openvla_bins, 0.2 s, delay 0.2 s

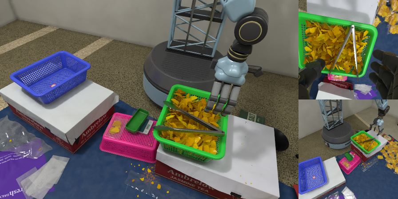R 252 -8 746, -11 70 70, -22 67 -71, 104, tips 0 -65 176, 30 63 178, 0 63 178, -30 64 178. Camera 1038, 6 -72 -70

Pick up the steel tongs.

127 137 136 128 128 128 176 128 128 128 128 128 128 128 128 128 128 128 128
